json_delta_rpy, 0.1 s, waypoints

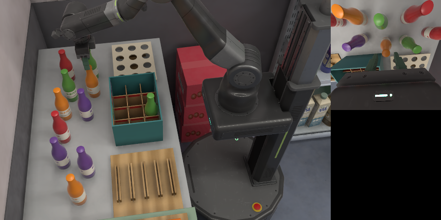R 619 -197 188, 0 0 -100, 0 -100 0, 46. Base. Camera 453 873 1238, -8 -60 -79, -99 14 0

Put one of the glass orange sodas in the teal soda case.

{"arm": {"position": {"x": 0.1, "y": 0.4, "z": -21.0}, "rotation": {"roll": 0.1, "pitch": 0.1, "yaw": 0.0}}, "base": {"forward": -0.2, "left": 0.0, "turn_left": 0.0}}
